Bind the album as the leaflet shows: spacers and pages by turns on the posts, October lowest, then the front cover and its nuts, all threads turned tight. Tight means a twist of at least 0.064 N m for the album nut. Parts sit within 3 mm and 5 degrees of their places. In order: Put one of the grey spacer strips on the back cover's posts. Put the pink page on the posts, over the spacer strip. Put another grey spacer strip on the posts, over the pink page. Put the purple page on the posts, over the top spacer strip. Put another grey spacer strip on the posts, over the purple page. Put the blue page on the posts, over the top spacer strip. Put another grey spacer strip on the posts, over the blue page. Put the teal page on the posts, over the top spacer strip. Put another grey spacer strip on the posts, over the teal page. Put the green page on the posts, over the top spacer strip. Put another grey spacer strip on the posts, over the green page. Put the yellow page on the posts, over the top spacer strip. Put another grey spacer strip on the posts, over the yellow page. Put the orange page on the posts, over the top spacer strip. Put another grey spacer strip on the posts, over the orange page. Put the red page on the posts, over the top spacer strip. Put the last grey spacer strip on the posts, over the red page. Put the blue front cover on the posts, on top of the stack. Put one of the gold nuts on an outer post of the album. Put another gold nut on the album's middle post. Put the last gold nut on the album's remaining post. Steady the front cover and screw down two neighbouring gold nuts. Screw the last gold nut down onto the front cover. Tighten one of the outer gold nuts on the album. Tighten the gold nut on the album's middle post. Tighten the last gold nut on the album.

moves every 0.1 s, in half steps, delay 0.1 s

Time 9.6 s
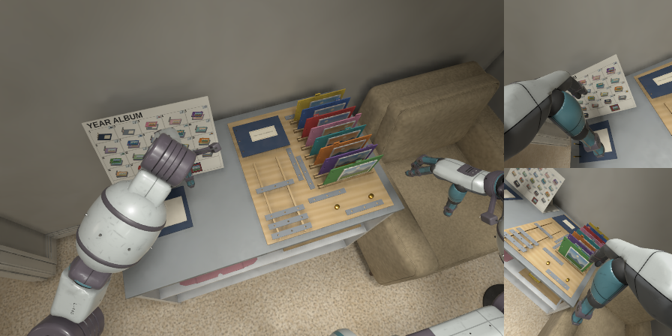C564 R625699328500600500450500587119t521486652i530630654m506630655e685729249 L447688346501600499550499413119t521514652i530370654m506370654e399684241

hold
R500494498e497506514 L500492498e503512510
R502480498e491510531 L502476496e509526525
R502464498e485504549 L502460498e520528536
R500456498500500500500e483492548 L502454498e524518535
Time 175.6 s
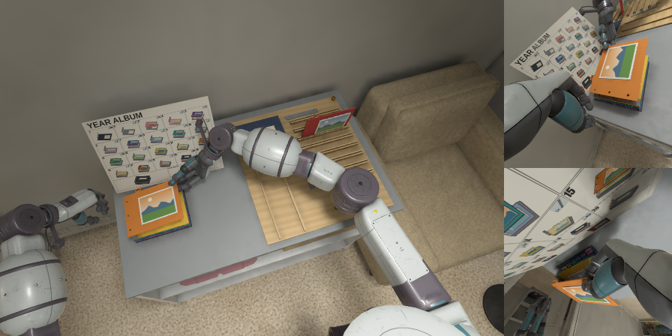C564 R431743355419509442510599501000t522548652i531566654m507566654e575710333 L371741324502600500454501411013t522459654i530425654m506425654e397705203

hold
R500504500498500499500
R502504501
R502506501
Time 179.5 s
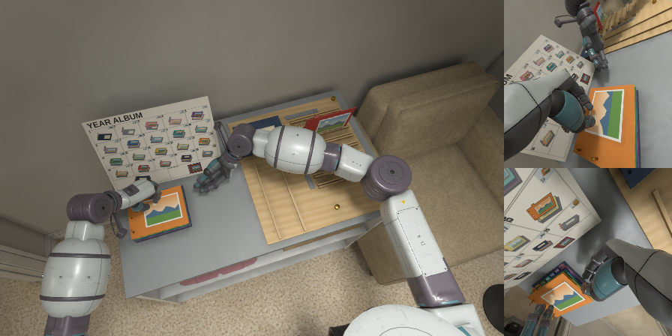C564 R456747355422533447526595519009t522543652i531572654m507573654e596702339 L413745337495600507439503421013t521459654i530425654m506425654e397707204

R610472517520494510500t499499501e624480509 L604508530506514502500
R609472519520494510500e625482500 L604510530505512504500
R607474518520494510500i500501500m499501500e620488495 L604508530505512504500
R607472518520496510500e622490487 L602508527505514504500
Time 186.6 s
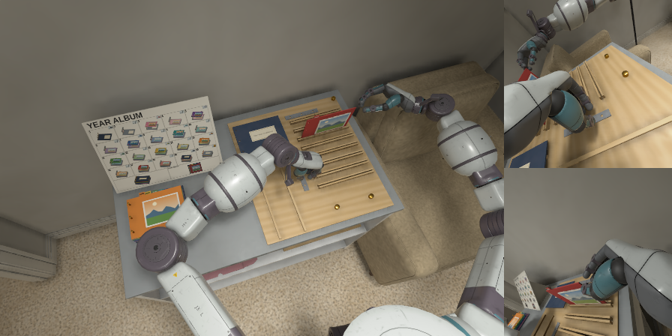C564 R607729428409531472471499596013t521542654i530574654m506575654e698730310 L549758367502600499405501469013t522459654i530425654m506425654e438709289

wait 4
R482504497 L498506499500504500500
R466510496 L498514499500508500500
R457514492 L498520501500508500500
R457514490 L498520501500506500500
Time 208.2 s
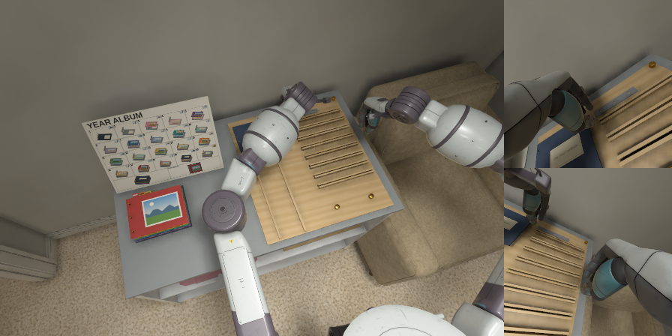C564 R607729405501599489491511599013t521542654i530575654m506575654e695680311 L539750437502600498524498403012t521458653i530425655m506425655e480702313

R601486527517478490500e552516455 L536528541503492503500e584506518
R589488523515480492500e546510457 L518532524502494501500
R569490520512484493500 L502526509
R550496514510488495500 L497520503502498501500
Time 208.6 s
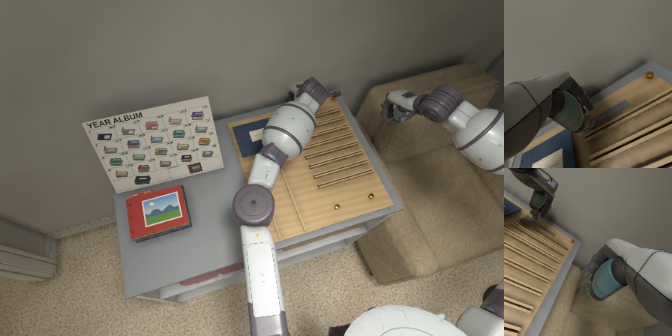C564 R627727410508600501476501597013t521542654i530575654m506575654e706684302 L546755445501600498529498404012t521458653i530425655m506425655e500704317

R534496512507492496500
R519498506 L500502500
hold
R500500500
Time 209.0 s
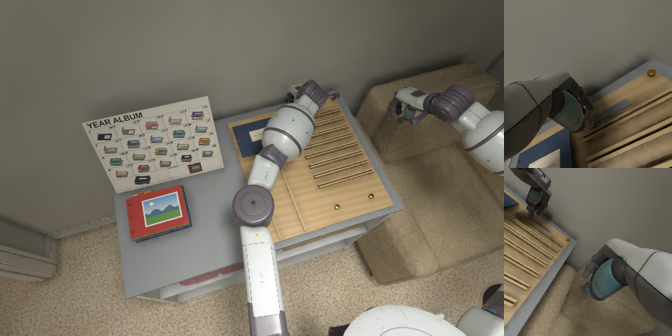C564 R634726413511599506471497596013t521542654i530575654m506575654e710687299 L546757445501600499530499405012t521458653i530425655m506425655e500705317

hold
R500500500
hold
hold
L499510502
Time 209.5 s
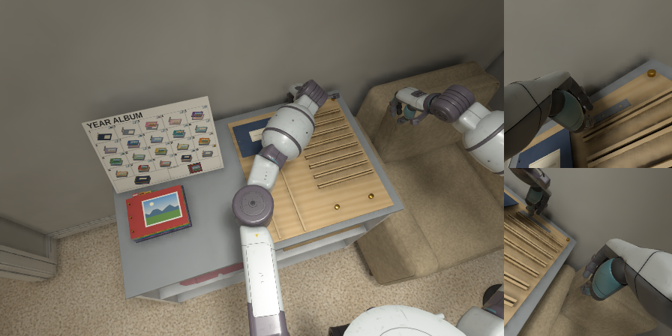C564 R634726413511599506471497596013t521542654i530575654m506575654e710687298 L546757445501600499530499405012t521458653i530425655m506425655e500705317

L499520504
L501524504498498499500
L501520502
L500518500
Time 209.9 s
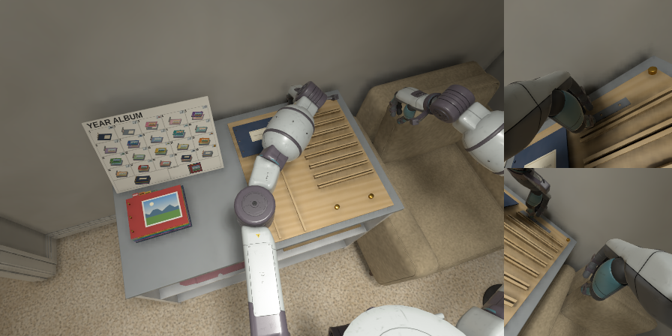C564 R634726413511599506471497596013t521542654i530575654m506575654e710687298 L546761446501600498530498405012t521458653i530425655m506425655e501707318

L498514499
hold
hold
hold
hold
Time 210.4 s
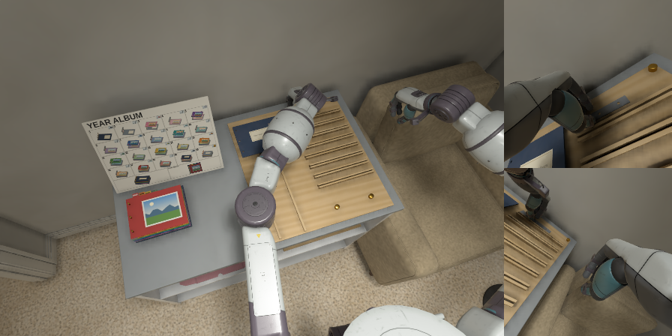C564 R634726413511599506471497596013t521542654i530575654m506575654e710687298 L546763446501600499531498405012t522458653i530425655m506425655e502708318

hold
L498502499t500501500
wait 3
Lt500497500i500503500m500504500
Lt500496500i500505500m500506500
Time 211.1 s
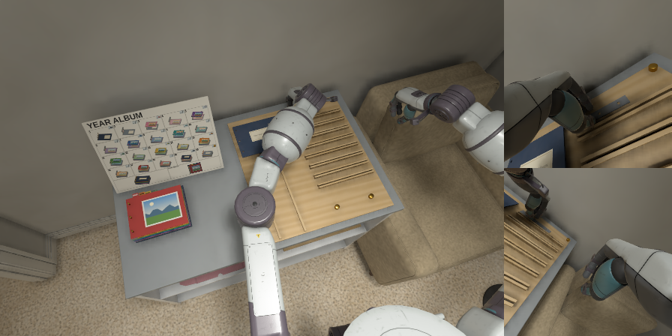C564 R634726413511599506471497596013t521542654i530575654m506575654e710687298 L545763446501600499531498405013t522458653i530425655m506425655e501708318

Lt500496500i500505500m500506500
Lt500496500i500506500m500506499
Lt500496500i500505500m500505499
Lt500495500i500505500m500501500
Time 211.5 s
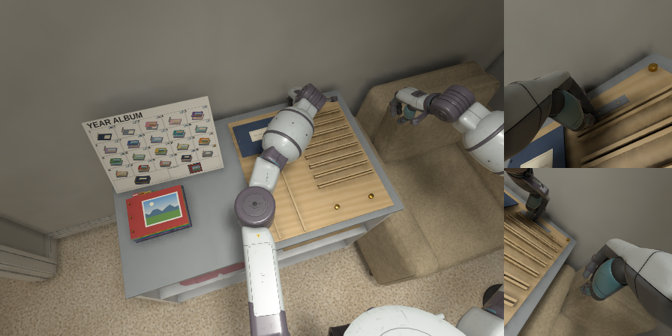C564 R634726413511599506471497596013t521542654i530575654m506575654e710687298 L545763446501600499531498405003t522455653i530431655m506432655e501708318

Lt500498499i500502499m500501499
Lt500494497i500503498m500503498
Lt501490496i500505497m500504498
Lt501488496i500505498m501505498
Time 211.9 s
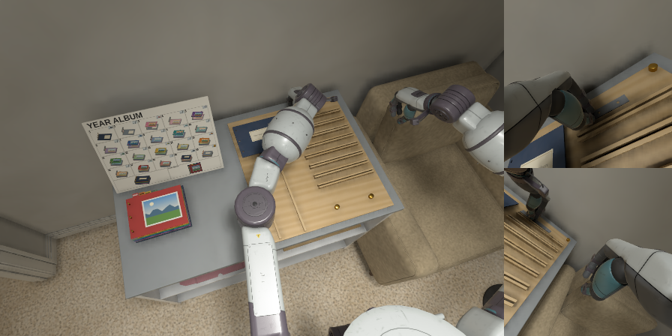C564 R634726413511599506471497596013t521542654i530575654m506575654e710687298 L545763446501600498530498405000t522454653i530436654m506432655e501708318

hold
hold
L500482500500502500500m500505498
L497464497500504500500
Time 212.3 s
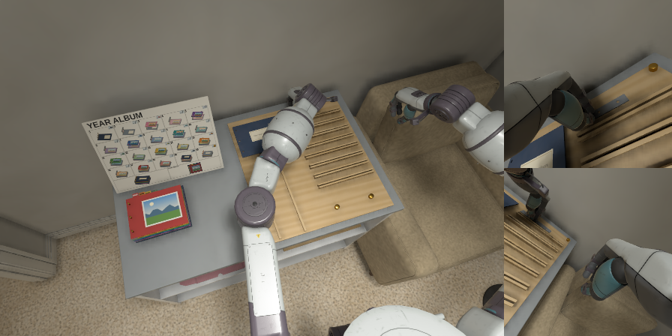C564 R634726413511599506471497596013t521542654i530575654m506575654e710687298 L545763446501600499531498405000t522453653i530436654m506432655e501708318

L483450480500510500500
L466452459500518500500e406476479
L445462438501524498500e368480466
L433476423501526498500e356492457
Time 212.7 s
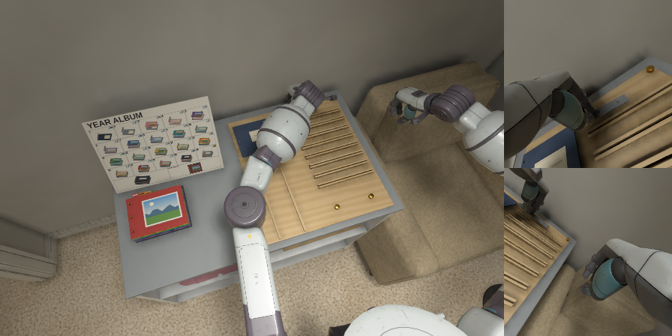C564 R634726413510599506471497596013t521542654i530575654m506575654e710687298 L542755442500600499523499403000t522453653i530436654m506432655e491704316

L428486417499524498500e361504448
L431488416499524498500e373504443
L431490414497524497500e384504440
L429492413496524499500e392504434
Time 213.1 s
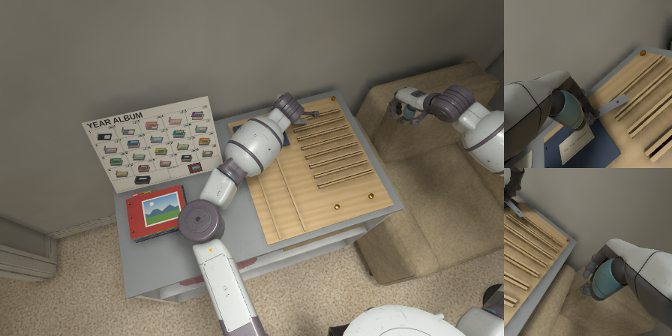C564 R634726413511599506471497596013t521542654i530575654m506575654e710687298 L528751425500600500506500400000t522453653i530436654m506431655e461704305

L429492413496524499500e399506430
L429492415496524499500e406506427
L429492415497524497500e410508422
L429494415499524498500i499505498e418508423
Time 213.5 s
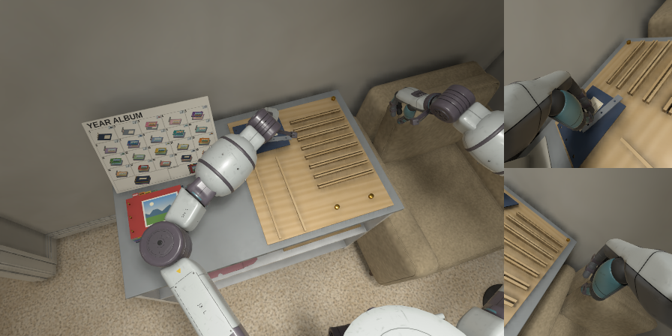C564 R634726413510599506471497596013t521542654i530575654m506575654e710687298 L513749406500600500488500401000t522450652i530436654m506436653e439705290

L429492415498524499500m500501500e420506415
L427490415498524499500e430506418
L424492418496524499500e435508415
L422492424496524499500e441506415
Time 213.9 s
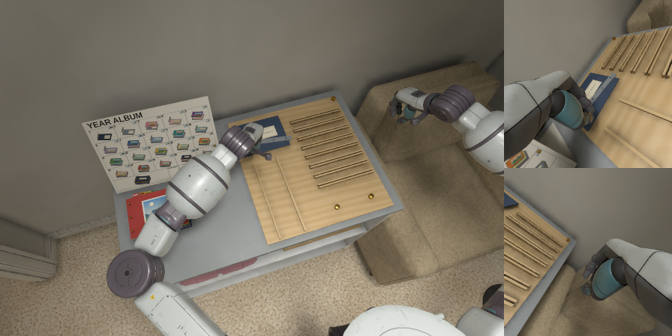C564 R634726413510599506471497596013t521542654i530575654m506575654e710687298 L498747388500600500471500404000t521450652i530436654m506437653e422706272

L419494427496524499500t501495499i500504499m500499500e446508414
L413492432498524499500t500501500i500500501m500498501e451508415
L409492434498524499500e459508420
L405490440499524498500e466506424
